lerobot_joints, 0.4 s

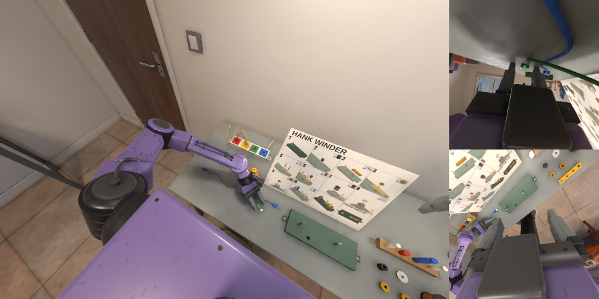R joints 154 77 52 120 65 133 -158, 380 -330 384, 0 0 -100, -48 -88 0, 94. L joints 63 42 75 102 -49 -45 109, 342 4 18, -30 -71 -64, 92 -39 0, 36. Torso joints 787. Base. Camera 110 38 712, 48 30 -82, 53 -85 0
{"right_j1.pos": 154.3, "right_j2.pos": 77.1, "right_j3.pos": 51.8, "right_j4.pos": 120.5, "right_j5.pos": 64.6, "right_j6.pos": 133.0, "right_j7.pos": -158.1, "right_grip.pos": 100, "left_j1.pos": 63.3, "left_j2.pos": 41.8, "left_j3.pos": 75.4, "left_j4.pos": 101.7, "left_j5.pos": -48.9, "left_j6.pos": -45.2, "left_j7.pos": 109.0, "left_grip.pos": 39, "t1.pos": 787.5, "forward.pos": 0.0, "left.pos": 0.0, "turn_left.pos": 0.0}

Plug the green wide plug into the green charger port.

{"right_j1.pos": 154.3, "right_j2.pos": 77.1, "right_j3.pos": 51.8, "right_j4.pos": 120.4, "right_j5.pos": 64.7, "right_j6.pos": 133.0, "right_j7.pos": -158.1, "right_grip.pos": 100, "left_j1.pos": 64.1, "left_j2.pos": 42.3, "left_j3.pos": 75.3, "left_j4.pos": 102.6, "left_j5.pos": -48.8, "left_j6.pos": -45.5, "left_j7.pos": 109.8, "left_grip.pos": 0, "t1.pos": 787.3, "forward.pos": 0.0, "left.pos": 0.0, "turn_left.pos": 0.0}
